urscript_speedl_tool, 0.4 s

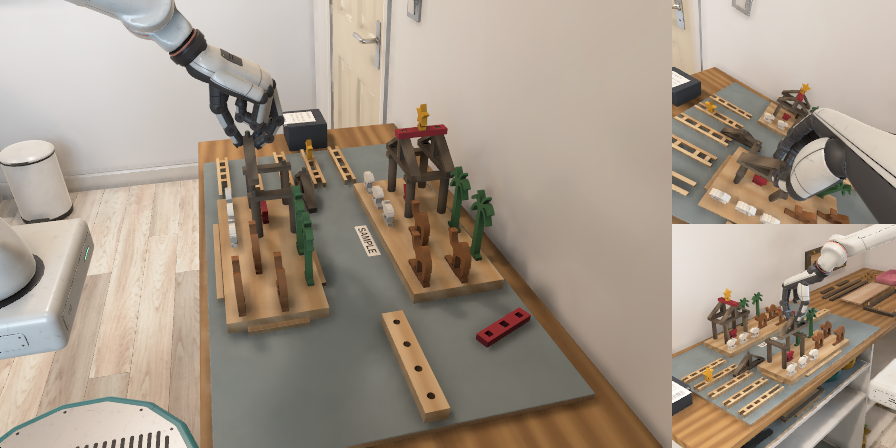R -172 403 932, -2 99 13, 98 0 21, 15, tips 21 48 176, 34 84 178, 8 84 178, -15 61 79, -31 60 73. Base. Camera 630, -1 54 84, 100 1 0

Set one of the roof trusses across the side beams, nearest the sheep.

speedl(in_tool([0.001, -0.005, 0.038, 0.00, -0.01, -0.03]), a=5)
rq_move(255)
set_thumb([0.000, 0.000, 0.000])
set_index([0.000, 0.000, 0.000])
set_middle([0.000, 0.000, 0.000])
set_ring([0.000, 0.000, 0.000])
set_little([0.000, 0.000, 0.000])
set_base([0.000, 0.000, 0.000])
